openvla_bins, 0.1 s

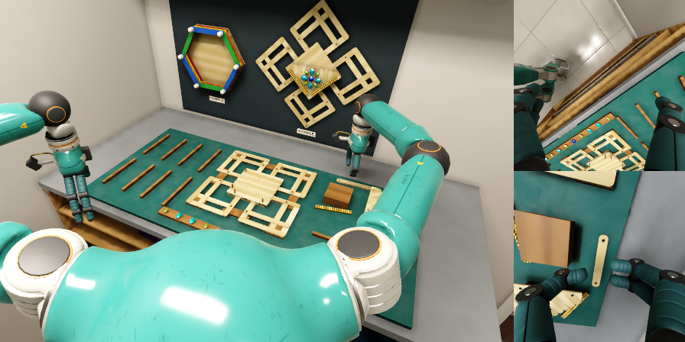R 321 -5 1063, -2 79 61, 20 -60 78, 29, tips 0 -24 130, 12 22 131, -12 22 131. L -423 60 776, -3 79 61, -37 -58 73, 126, tips 0 88 138, 12 -86 139, -12 -87 139. Base. Camera 1507, 2 -80 -60

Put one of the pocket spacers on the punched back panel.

135 133 133 128 134 133 53 128 128 128 128 128 128 128 128 128 128 128 128 128 128 128 255 128 128 128 128 128 128 128 128 128 128 128 128
